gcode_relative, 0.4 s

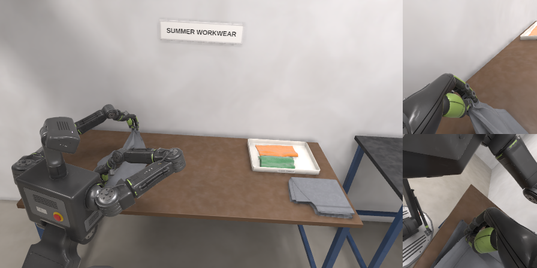R 265 18 109, -1 6 -100, -33 94 6, 0, tips 12 45 122, 21 56 126, 3 57 126, -12 50 122, -28 51 110. L 694 71 207, 14 -28 -95, -98 7 -16, 0, tips 11 -55 118, 25 -49 123, 4 -60 127, -13 -49 122, -27 -51 109. Base. Camera -654 -829 1154, 81 28 -52, 35 -93 5

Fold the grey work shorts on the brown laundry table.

T1 G91 G1 X-5.0 Y30.5 Z-10.5 A-0.8 B-0.4 C5.0 S0.2
T1 M100 (thumb) -2.4 -8.7 7.9
T1 M100 (index) 0.2 5.6 3.2
T1 M100 (middle) -0.3 3.1 1.4
T2 G91 G1 X-8.5 Y48.4 Z-29.9 A-8.2 B2.7 C3.4 S0.0
